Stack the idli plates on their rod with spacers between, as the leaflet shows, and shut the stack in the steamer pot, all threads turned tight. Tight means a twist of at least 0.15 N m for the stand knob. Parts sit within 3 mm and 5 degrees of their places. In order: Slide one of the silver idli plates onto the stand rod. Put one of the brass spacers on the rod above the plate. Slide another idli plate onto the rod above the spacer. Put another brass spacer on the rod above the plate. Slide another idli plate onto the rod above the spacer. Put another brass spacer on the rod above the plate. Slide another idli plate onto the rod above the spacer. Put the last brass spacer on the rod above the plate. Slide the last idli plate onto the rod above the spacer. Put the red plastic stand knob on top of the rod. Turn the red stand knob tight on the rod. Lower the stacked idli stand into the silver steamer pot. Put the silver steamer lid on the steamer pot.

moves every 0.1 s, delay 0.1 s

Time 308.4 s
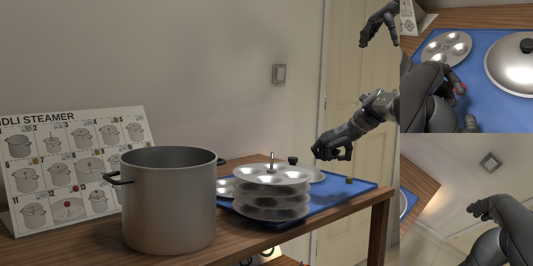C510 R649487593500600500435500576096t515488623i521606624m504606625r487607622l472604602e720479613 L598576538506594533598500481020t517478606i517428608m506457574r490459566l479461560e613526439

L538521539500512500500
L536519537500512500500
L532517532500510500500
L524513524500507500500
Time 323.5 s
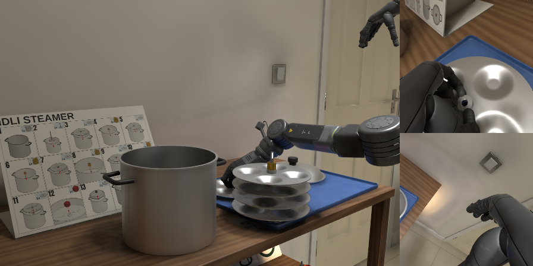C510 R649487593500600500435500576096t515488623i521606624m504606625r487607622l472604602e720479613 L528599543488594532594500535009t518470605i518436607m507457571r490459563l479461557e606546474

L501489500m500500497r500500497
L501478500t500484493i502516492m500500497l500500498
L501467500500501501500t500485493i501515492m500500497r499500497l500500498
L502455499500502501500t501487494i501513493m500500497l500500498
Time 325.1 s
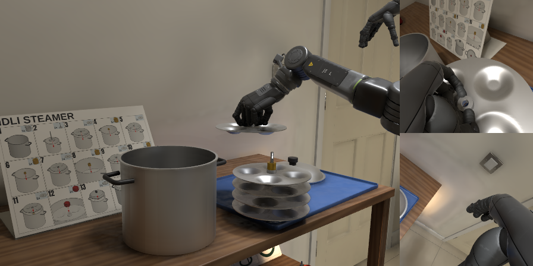C510 R648487592500600500435500576096t515488623i521606624m504606625r487607622l472604602e720479613 L536547520492594533597500524009t518470607i518436608m507455563r490457556l478458551e607524450

L518502447500503500500
L517501451
L516501456500502499500e532466466
L512500468e524476478
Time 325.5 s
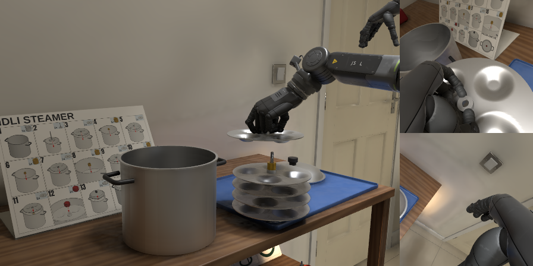C510 R649487592500600500435500576096t515488623i521606624m504606625r487607622l472604602e720479613 L542549500493594533598500521009t518470607i518436608m507455563r490457556l478458551e620509430

L507500480e516487486
L503500491e507492495
Le503496498
L501499500
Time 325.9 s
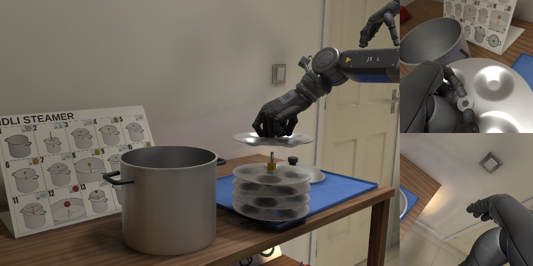C510 R649487592500600500435500576096t515488623i521606624m504606625r487607622l472604602e720479613 L545549493493594534598500520009t518470607i518436608m507455563r490457556l478458551e627502423

hold
hold
L501503501
L501509501
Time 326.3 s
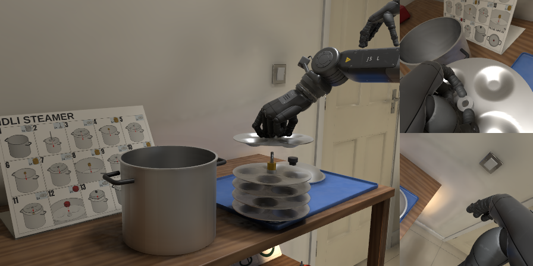C510 R649487593500600500435500576096t515488623i521606624m504606625r487607622l472604602e720479613 L545549493494594534598500520009t518470607i518436608m507455563r490457556l478458551e627502423

L501516501
L501518500
L501516500
L501511500
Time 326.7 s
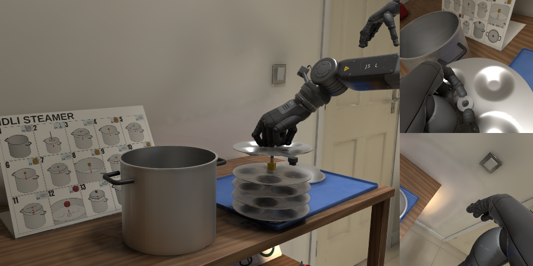C510 R649487593500600500435500576096t515488623i521606624m504606625r487607622l472604602e720479613 L545556493494594533598499520009t518470607i518436608m507455563r490457556l478458551e627502424

L501508501
L501508501
L501511501
L501513500
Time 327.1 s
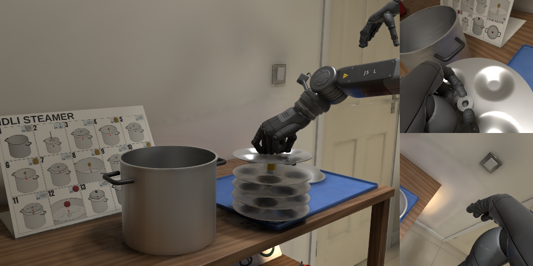C510 R649487592500600500435500576096t515488623i521606624m504606625r487607622l472604602e720479613 L545560493494594534598499520009t518470607i518436608m507455563r490457556l478458551e626503424

L501511500
L501508500
hold
hold
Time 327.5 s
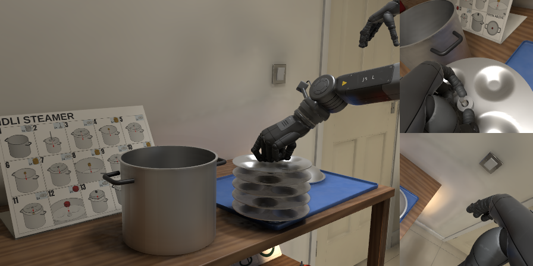C510 R649487592500600500435500576096t515488623i521606624m504606625r487607622l472604602e720479613 L545565493494594534598500520009t518470607i518436608m507455563r490457556l478458551e625503425

L501500501t501487494i502513493
Lt501496498i501505498
Lt500501500i500499500
Lt500502500
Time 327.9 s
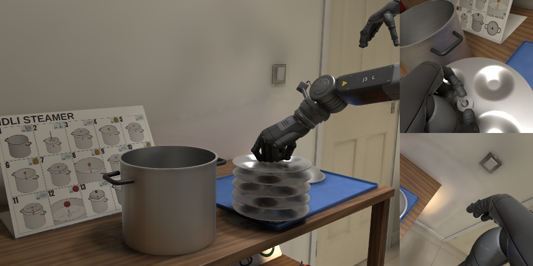C510 R649487592500600500435500576096t515488623i521606624m504606625r487607622l472604602e720479613 L545565493493594533598500520009t518470606i518436608m507455563r490457556l478458551e625503425

Li500498500
Lt500503500i500497500
Lt499504500i499495500
Lt499505501
Li499496501
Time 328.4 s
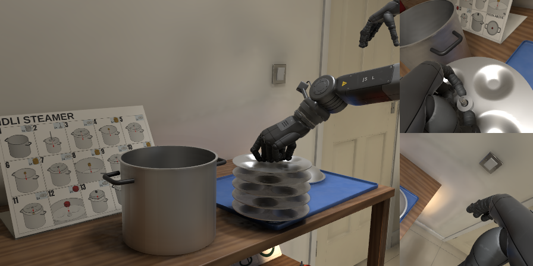C510 R649487592500600500435500576096t515488623i521606624m504606625r487607622l472604602e720479613 L545565493494594533598500520015t518474606i518433608m507455563r490457556l478458551e625503425

Lt499503500i500497501
L501499500t499504500i500494501m500501503r500501502l500501501
L502495497t499504500m500501506r501503503l501502505
L502489493t499503500i499496500m500500506r500502506l500501503
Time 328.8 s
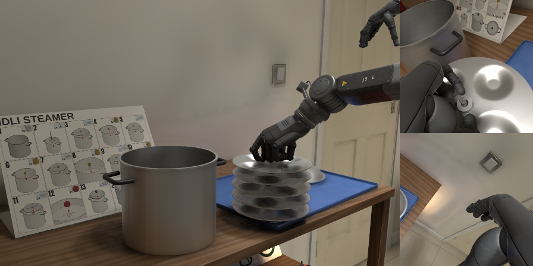C510 R649487592500600500435500576096t515488623i521606624m504606625r487607622l472604602e720479613 L545565493494594534598500520021t517478606i517429608m507456563r490458556l478458551e625503425

L503479487t500499500m500500506r500501504l501502504
L504473484i500502499m500500506r500500503l501502503
L504475485t500498500i500503500r500500502l501501503
L503482490r500500502
